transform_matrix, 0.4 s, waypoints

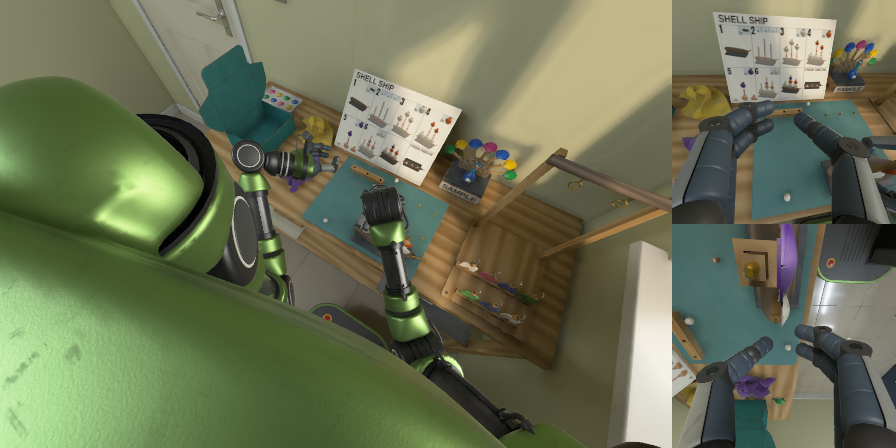R 425 151 940, -1 20 -98, -99 -13 -1, 24, tips 0 -21 145, 12 20 146, -12 20 146. L 482 316 1064, 88 -15 -46, -17 -99 0, 21, tips 0 20 145, 12 -19 147, -12 -18 147. Base. Camera 84 36 1605, 37 24 -90, 55 -84 0
right matrix: 0.128 -0.992 -0.013 0.425 -0.972 -0.128 0.199 0.151 -0.199 -0.013 -0.980 0.940; gripper: 0.024; thumb: 0.000 -0.021 0.145; index: 0.012 0.020 0.146; middle: -0.012 0.020 0.146
left matrix: 0.451 -0.168 0.877 0.482 -0.075 -0.986 -0.151 0.316 0.889 0.003 -0.457 1.064; gripper: 0.021; thumb: 0.000 0.020 0.145; index: 0.012 -0.019 0.147; middle: -0.012 -0.018 0.147
base: 0.000 0.000 0.000

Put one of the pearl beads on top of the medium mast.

right matrix: 0.351 -0.936 -0.002 0.406 -0.936 -0.351 -0.004 0.294 0.003 0.003 -1.000 0.833; gripper: 0.026; thumb: 0.000 -0.023 0.145; index: 0.012 0.022 0.146; middle: -0.012 0.021 0.147
left matrix: 0.451 -0.169 0.877 0.482 -0.075 -0.986 -0.152 0.316 0.890 0.003 -0.457 1.064; thumb: 0.000 0.020 0.146
